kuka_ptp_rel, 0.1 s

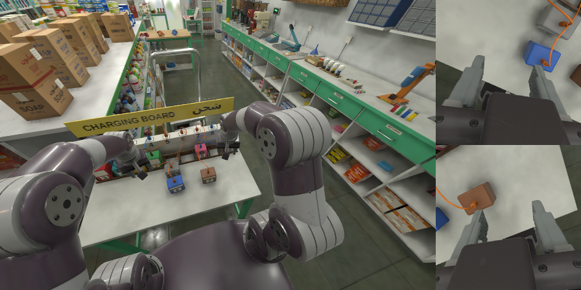R joints -2 -7 35 101 -6 39 22, 425 -188 250, 21 -6 -98, -27 -96 0, 60. L joints -2 -15 49 91 -7 43 23, 426 193 253, 21 7 -97, 28 -96 -1, 60. Torso joints 709. Base. Camera 17 -22 783, 64 -19 -74, -29 -96 0

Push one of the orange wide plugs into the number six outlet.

END
